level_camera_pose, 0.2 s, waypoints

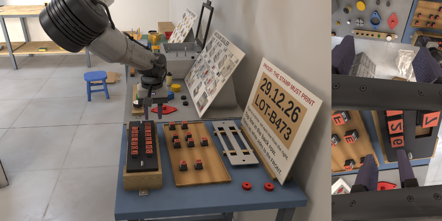R -44 439 789, 0 100 0, -100 0 -10, 33. L 135 63 1084, 0 100 0, 3 0 -100, 94. Base. Camera 546, 0 48 88, 100 0 0
R489610447500600500400500490033 L534516521500600500503500400094 B500500500

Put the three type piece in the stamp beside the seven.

R501612455500600500401500489033
